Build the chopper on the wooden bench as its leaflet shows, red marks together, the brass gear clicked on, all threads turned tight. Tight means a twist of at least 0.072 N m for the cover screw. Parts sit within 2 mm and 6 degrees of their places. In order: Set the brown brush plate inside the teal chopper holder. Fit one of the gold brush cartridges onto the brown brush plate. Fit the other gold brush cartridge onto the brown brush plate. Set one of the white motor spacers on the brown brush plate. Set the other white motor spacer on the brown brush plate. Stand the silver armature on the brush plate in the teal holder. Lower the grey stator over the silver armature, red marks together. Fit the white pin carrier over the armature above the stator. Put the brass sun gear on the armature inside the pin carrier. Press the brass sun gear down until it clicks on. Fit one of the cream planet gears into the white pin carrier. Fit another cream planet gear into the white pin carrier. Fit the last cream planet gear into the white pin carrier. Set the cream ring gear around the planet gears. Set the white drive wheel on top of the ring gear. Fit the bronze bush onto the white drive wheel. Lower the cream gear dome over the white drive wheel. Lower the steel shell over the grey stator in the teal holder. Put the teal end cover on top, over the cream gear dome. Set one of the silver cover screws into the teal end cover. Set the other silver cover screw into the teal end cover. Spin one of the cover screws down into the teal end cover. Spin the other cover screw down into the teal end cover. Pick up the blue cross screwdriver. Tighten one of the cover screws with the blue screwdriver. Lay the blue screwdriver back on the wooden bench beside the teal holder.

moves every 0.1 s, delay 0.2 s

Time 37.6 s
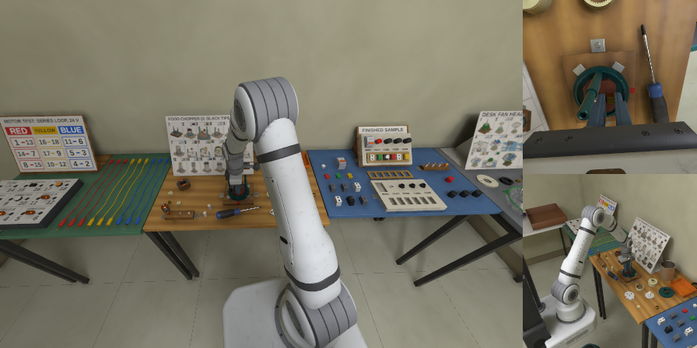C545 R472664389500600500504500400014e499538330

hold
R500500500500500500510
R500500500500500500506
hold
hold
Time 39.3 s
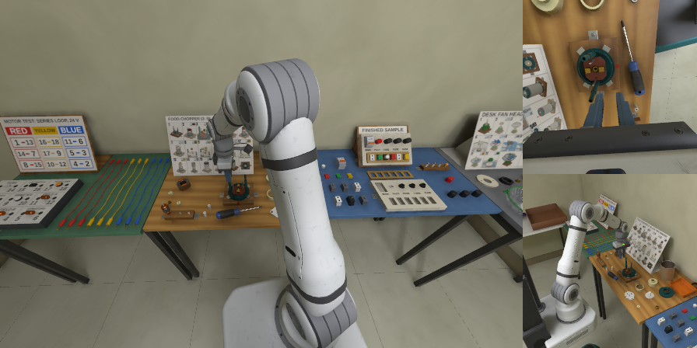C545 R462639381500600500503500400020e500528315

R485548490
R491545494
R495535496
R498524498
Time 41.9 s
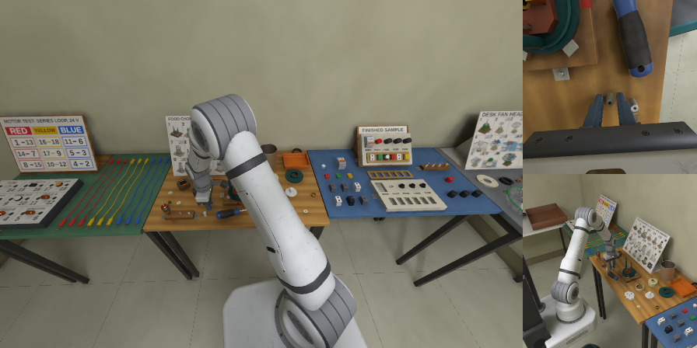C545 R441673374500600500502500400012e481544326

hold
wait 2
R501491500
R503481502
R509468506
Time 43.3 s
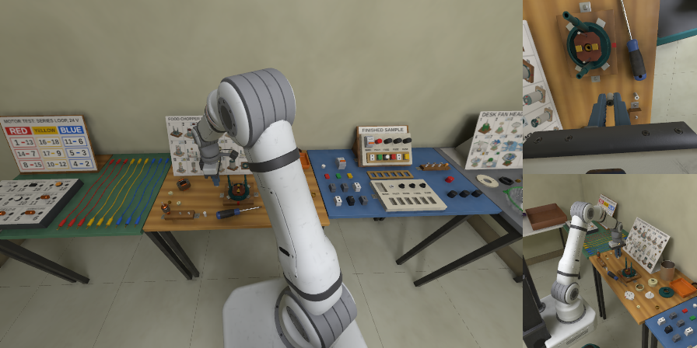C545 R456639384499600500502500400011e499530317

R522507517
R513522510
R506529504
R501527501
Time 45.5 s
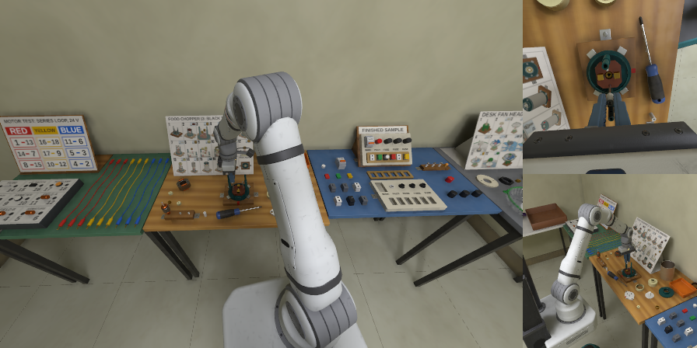C545 R467650393500600499501499400011e500535326

R500505499
R500505500
R500506500
R500506500
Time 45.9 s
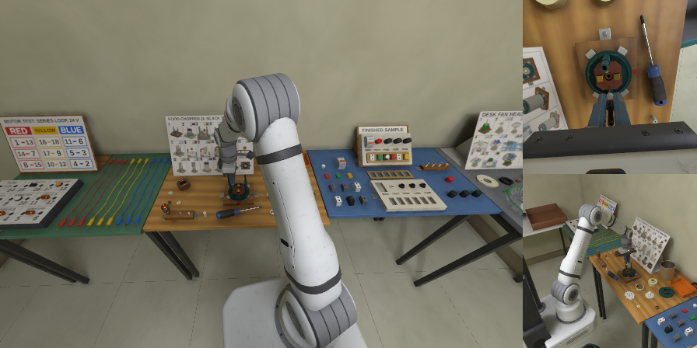C545 R467653392500600500501500400011e499536327

R500506500
R500505500
R501505500
R501506500
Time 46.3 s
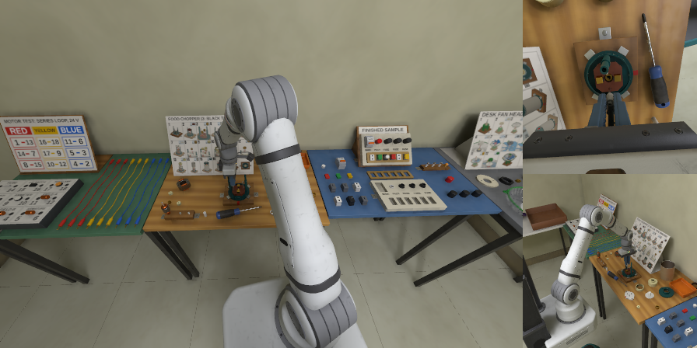C545 R467655392500600499501499400011e498537328

R500506500
R500506500
R500505500
R500505500
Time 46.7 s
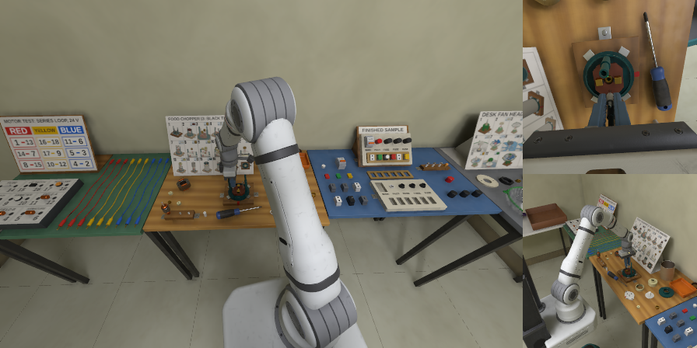C545 R467658392500600499501499400011e498538329

R500506500
R500506499
R500506499
R500505500
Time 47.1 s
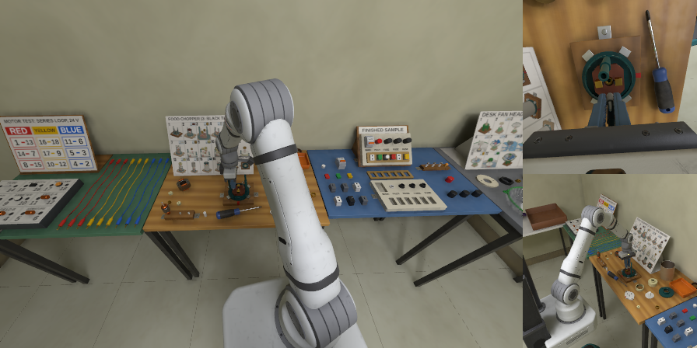C545 R467660392500600499501499400011e497539331

R500504500
R500502500
R500501500
hold
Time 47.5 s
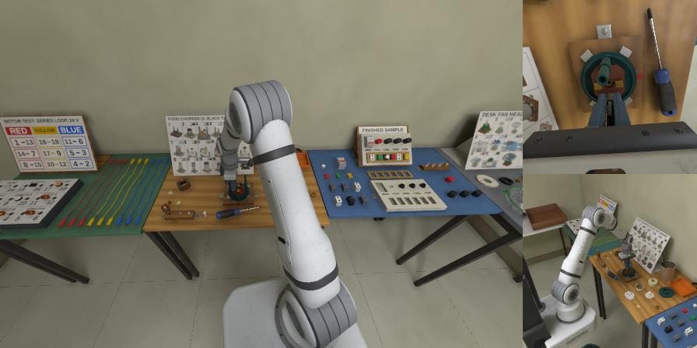C545 R467662392500600500501500400011e497540331

hold
R500500500500500500510
R500500500500500500506
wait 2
R500498500
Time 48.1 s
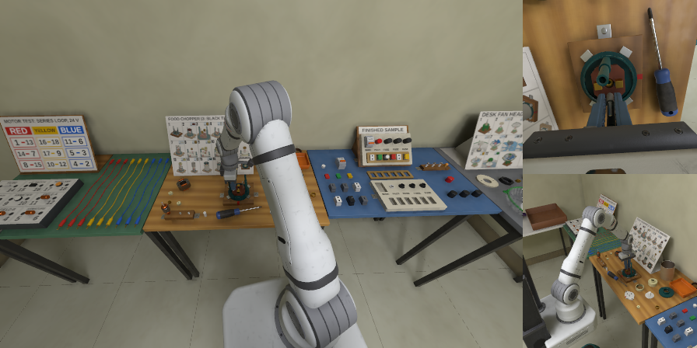C545 R467662392500600500501500400017e497540331

R500490499
R500479499501500500500
R500464500
R500455499
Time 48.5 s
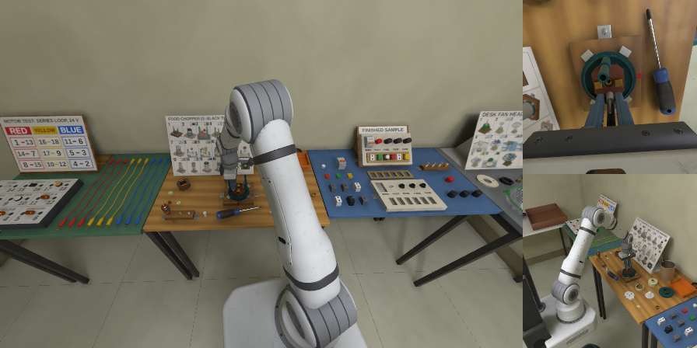C545 R467658392500600500501500400017e498538329

R498455497
R495463491
R486478479
R478493468500499500511
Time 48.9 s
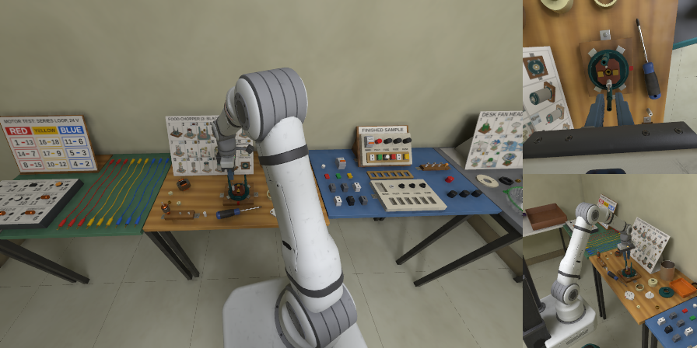C545 R466641391500600501501501400017e501531321

R474511462
R475525463
R479537468
R482543472
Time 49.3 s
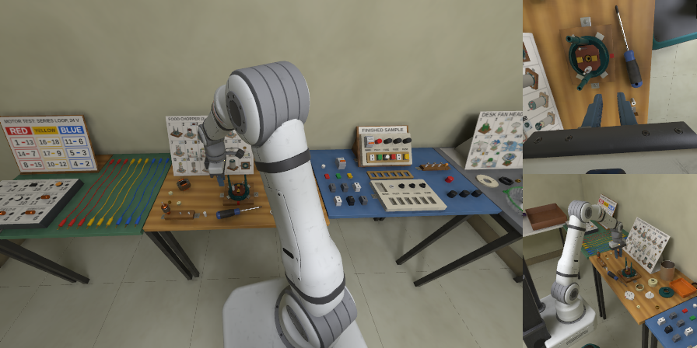C545 R456644377500600501502501400028e497529314

R485542477
R487536481
R492526488
R496518493
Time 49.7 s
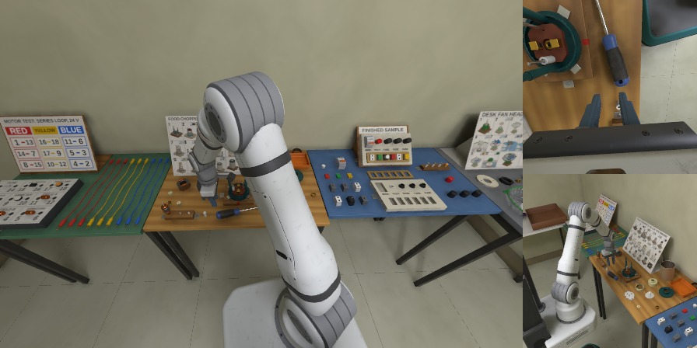C545 R449661366500600501502501400028e489533317

R498509497
hold
hold
hold
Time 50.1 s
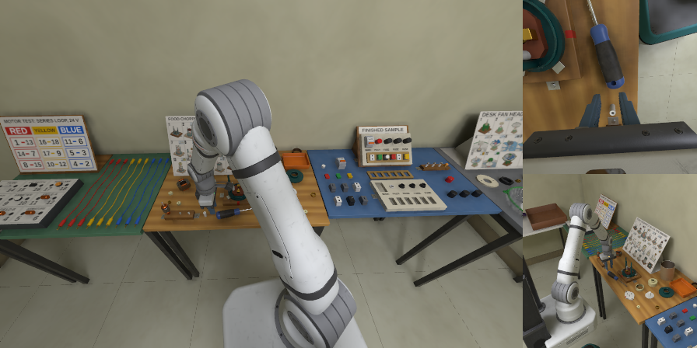C545 R448666365500600501502501400028e487535318

hold
R495501500499500500500
R489503499
R482506499
R478508498
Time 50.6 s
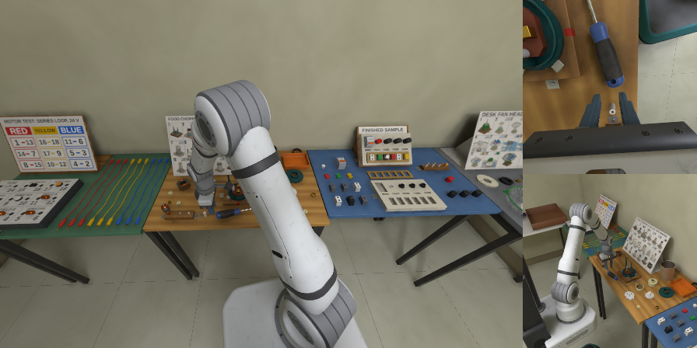C545 R446666365500600500502500400028e485536319

R479510499
R484511499
R491510500
R497509499
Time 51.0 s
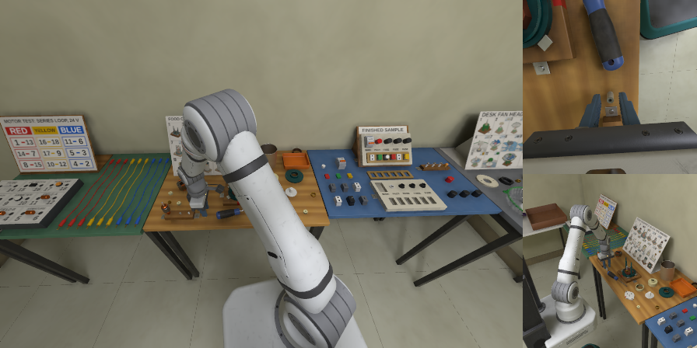C545 R438670364500600500502500400028e480541320

R500505500
hold
hold
R500500500500500500472
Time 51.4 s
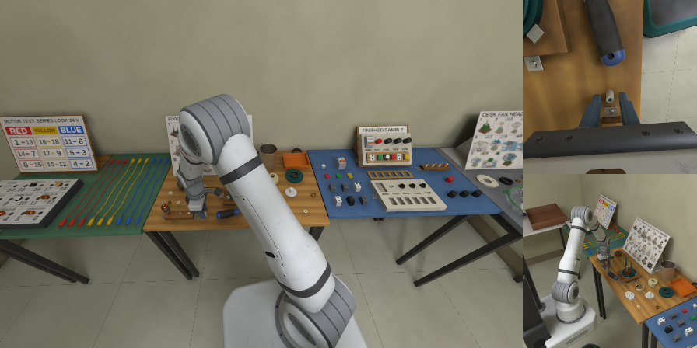C545 R437673364500600500502500400028e478542321

hold
hold
hold
hold
hold
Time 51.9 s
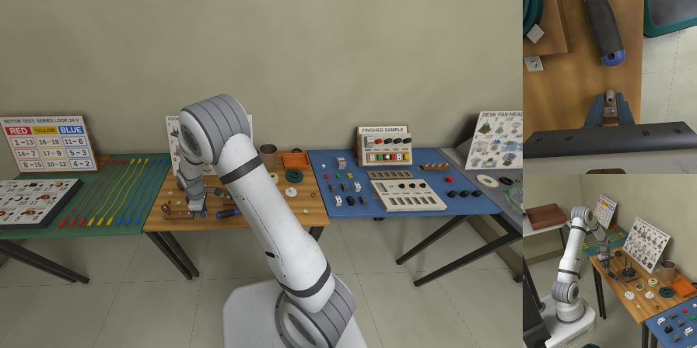C545 R437673364500600500502500400012e478542321

hold
hold
R502491501
R504481503
R511469508
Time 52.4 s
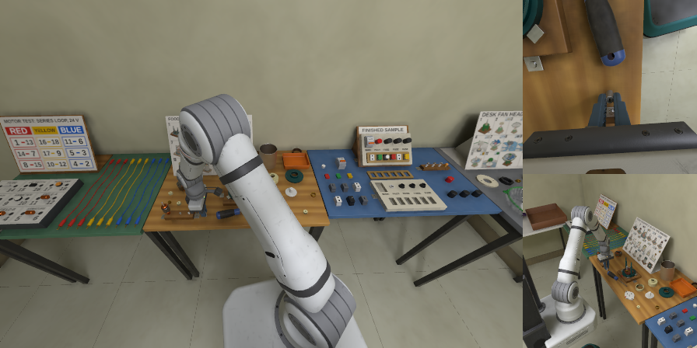C545 R437672364500600500502500400011e479542321

R519462513
R525459518
R528459520
R529459521
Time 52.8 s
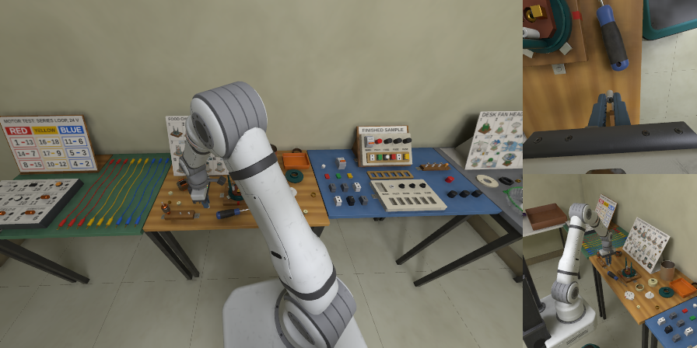C545 R444657369499600500502500400011e488534317

R530459522
R532463523
R534468524
R538478528
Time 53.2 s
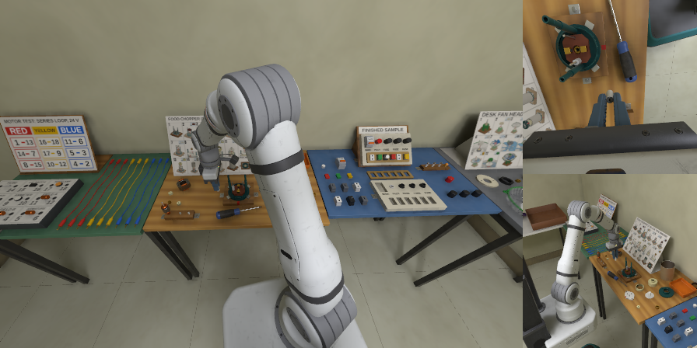C545 R457640378499600500502500400011e499528314

R540489529
R535502526
R528512520
R516523512
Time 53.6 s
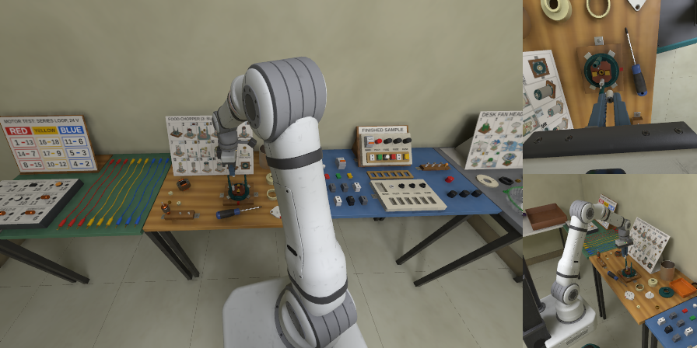C545 R473635390499600499502499400011e506528317

R506529505
R501526500
R500517499
R500508499
